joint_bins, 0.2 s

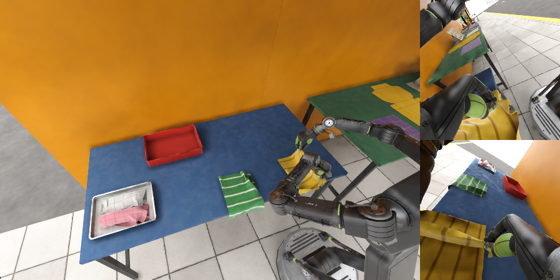R joints 70 27 -79 70 102 -53 -33, 550 -43 916, -13 12 -98, 40 91 6, 0, tips 15 39 125, 20 51 126, 5 53 125, -13 47 121, -27 49 110. L joints 54 33 -73 109 83 -59 -22, 345 -11 906, -16 -7 -99, -1 100 -7, 0, tips 15 -41 123, 23 -52 126, 5 -50 124, -13 -47 122, -27 -49 110. Torso joints 472. Base. Camera 45 803 1909, 61 -26 -74, -41 -91 -2

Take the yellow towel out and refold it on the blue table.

123 133 129 127 127 128 118 1 128 128 128 128 128 128 128 128 128 128 128 128 128 128 128 125 117 122 121 117 131 130 0 128 128 128 128 128 128 128 128 128 128 128 128 128 128 128 128 128 128 128
